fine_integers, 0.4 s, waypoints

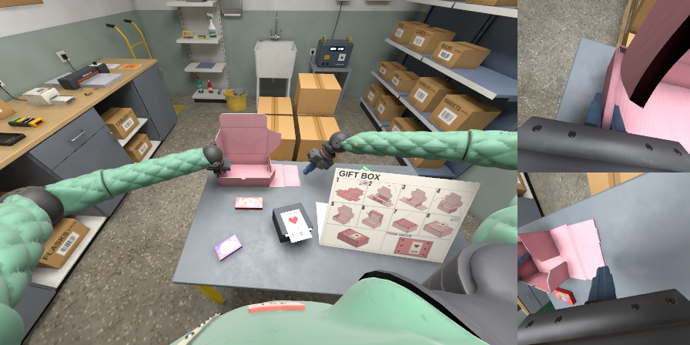R 648 -380 49, 13 49 -86, -21 -84 -50, 0. L 782 15 19, 45 -11 -89, -25 -97 0, 9. Base. Head -13 47. Camera 134 -24 676, 66 -15 -74, -23 -97 0
64796,-38024,4913,-25977,3222,-940,0,78157,1456,1903,29774,-3730,7234,938,0,0,0,-2336,8211

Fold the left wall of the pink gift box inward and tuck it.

64888,-35687,4750,-26405,3287,-875,0,78332,1482,29,29500,-3756,7915,756,-7,-2,-11,-2331,8209
